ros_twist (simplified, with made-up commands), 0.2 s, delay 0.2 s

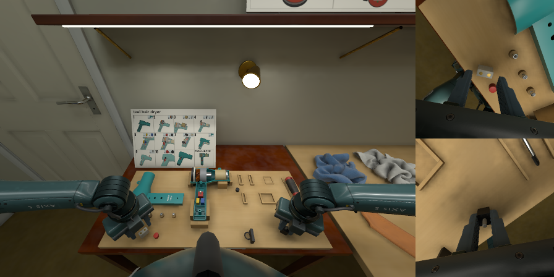R 298 -263 765, 0 0 -100, -49 -87 0, 19. L 289 217 789, 0 0 -100, 73 -69 0, 40. Base. Head 0 38. Camera 116 0 1289, 79 0 -61, 0 -100 0

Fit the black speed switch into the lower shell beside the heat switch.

right_twist: {linear: {x: 0.000, y: -0.001, z: 0.141}, angular: {x: 0.00, y: 0.00, z: 0.00}}
right_gripper: {position: 0.000}
left_twist: {linear: {x: 0.000, y: 0.000, z: 0.000}, angular: {x: 0.00, y: 0.00, z: 0.00}}
left_gripper: {position: 0.040}
cmd_vel: {linear: {x: 0.000, y: 0.000}, angular: {z: 0.00}}
head: {pan: 0.00, tilt: 0.00}
